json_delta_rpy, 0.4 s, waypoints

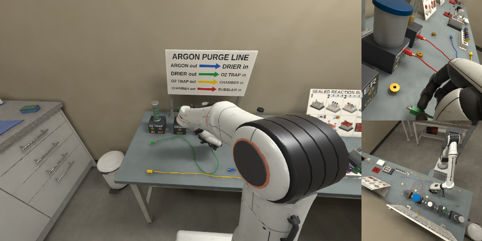R 579 23 901, 25 0 -97, 0 -100 0, 0, tips 22 50 155, 28 76 158, 9 64 88, -14 62 79, -32 60 71. Base. Camera 27 162 1491, 79 4 -62, 6 -100 0

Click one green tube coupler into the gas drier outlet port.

{"arm": {"position": {"x": 0.8, "y": -1.4, "z": 0.3}, "thumb": {"thumb_x": 0.0, "thumb_y": 10.0, "thumb_z": -4.0}, "index": {"index_x": 1.1, "index_y": -11.6, "index_z": -7.7}, "middle": {"middle_x": 0.0, "middle_y": 0.5, "middle_z": -0.4}, "ring": {"ring_x": -0.2, "ring_y": 0.3, "ring_z": -0.8}, "little": {"little_x": 0.1, "little_y": 0.0, "little_z": -0.4}}, "base": {"forward": 0.2, "left": 0.0, "turn_left": 0.0}}
